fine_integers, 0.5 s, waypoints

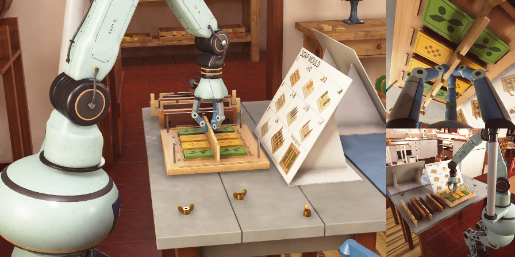R 311 183 66, -4 -4 -100, 100 1 -4, 3, tips 0 -13 145, 6 6 143, -5 6 142. Base. Camera 108 -1503 622, 8 95 -31, 99 -10 -3
31079,18293,6576,-22123,-22261,847,300,0,-1300,14498,562,553,14262,-519,558,14241,0,0,0

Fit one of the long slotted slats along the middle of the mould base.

31081,18228,6584,-22118,-22271,853,1124,0,-1764,14531,906,775,14312,-850,781,14279,1,2,0
